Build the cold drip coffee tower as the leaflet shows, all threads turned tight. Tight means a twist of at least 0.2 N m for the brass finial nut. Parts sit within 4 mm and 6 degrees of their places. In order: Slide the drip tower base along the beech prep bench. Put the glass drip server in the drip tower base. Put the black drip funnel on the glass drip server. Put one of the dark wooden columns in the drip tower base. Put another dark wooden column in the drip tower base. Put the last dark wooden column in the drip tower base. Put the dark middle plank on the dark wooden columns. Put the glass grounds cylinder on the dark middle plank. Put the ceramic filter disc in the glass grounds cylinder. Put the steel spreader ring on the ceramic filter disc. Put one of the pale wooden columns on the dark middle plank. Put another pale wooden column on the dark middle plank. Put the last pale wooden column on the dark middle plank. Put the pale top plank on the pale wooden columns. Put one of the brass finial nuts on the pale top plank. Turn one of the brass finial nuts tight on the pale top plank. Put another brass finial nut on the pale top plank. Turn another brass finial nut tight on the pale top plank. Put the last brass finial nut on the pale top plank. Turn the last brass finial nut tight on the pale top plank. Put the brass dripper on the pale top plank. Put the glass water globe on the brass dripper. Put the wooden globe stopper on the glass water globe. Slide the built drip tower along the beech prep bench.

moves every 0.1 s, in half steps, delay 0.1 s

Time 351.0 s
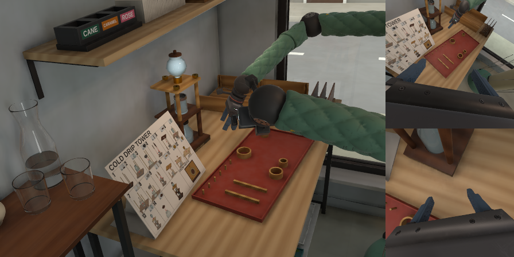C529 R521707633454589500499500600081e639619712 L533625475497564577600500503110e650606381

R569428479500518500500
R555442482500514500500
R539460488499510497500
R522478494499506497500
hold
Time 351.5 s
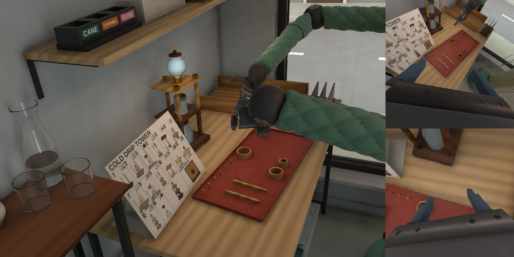C529 R533695628455589504510500600081e642614716 L533625475497564577600500503110e650606381

hold
hold
R504496502
hold
hold
hold
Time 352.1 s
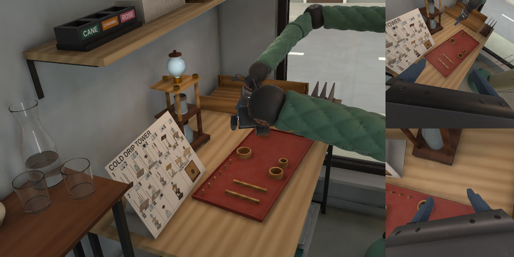C529 R533694628455589504510500599081e642613716 L533625476497564577600500503110e650606381

hold
hold
hold
hold
hold
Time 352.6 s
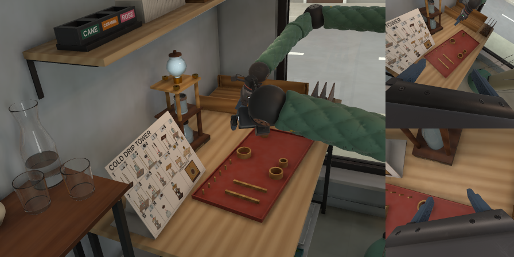C529 R533694628455589504510500599081e642613716 L533625476497564577600500503110e650606381

hold
hold
hold
hold
hold
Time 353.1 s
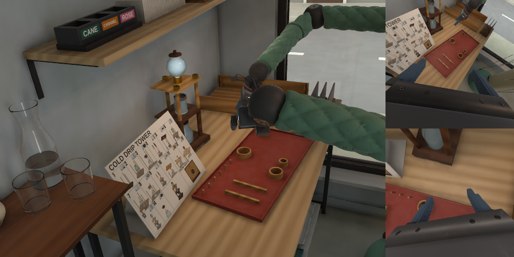C529 R533694628455589504510500599081e642613716 L533625476497564577600500503110e650606381

done
